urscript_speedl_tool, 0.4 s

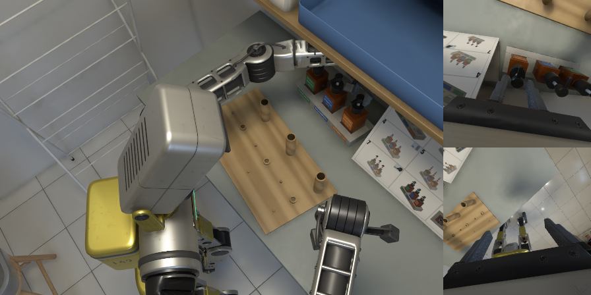R 114 840 202, 0 100 0, 12 0 -99, 110. L 277 1016 685, 0 100 0, -53 0 85, 38. Base. Camera 2049, -11 88 47, 99 13 0

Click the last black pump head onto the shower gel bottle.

speedl(in_tool([0.000, 0.000, 0.000, 0.00, 0.00, 0.00]), a=5) # right
rq_move(0) # right
speedl(in_tool([0.107, -0.015, -0.020, 0.01, 0.29, -0.07]), a=5) # left
rq_move(141) # left
set_base([0.000, 0.000, 0.000])
